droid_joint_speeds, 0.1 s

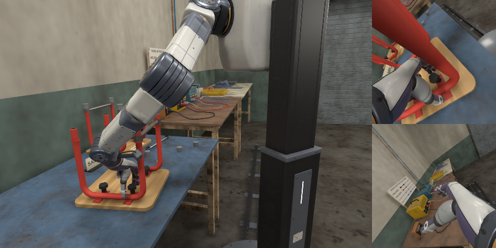R joints 14 23 -10 135 -9 -69 106, 570 -232 1260, 85 46 -25, 49 -86 11, 96, tips 15 -12 123, 21 106 124, 4 106 125, -13 107 122, -28 104 102. L joints -52 36 26 85 104 -49 -99, 150 496 776, 0 0 -100, -79 62 0, 73, tips 15 -3 125, 24 -90 125, 6 -91 125, -10 -41 64, -22 -39 59. Torso joints 851. Base. Camera -619 613 1201, 88 -40 -25, -43 -90 -4

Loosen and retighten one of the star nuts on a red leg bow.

[0.01, 0.00, -0.01, 0.00, -0.01, 0.00, 0.00, 0.00, 0.000, 0.000, 0.000, 0.000, 0.000, 0.000, 0.000, 0.000, 0.000, 0.000, 0.000, 0.000, 0.000, 0.000, 0.000, 0.02, 0.04, -0.05, 0.12, -0.09, 0.07, 0.18, 0.24, 0.000, 0.000, 0.000, 0.000, 0.000, 0.000, 0.000, 0.000, 0.000, 0.000, 0.000, 0.000, 0.000, 0.000, 0.000, 0.000, 0.000, 0.000, 0.00]
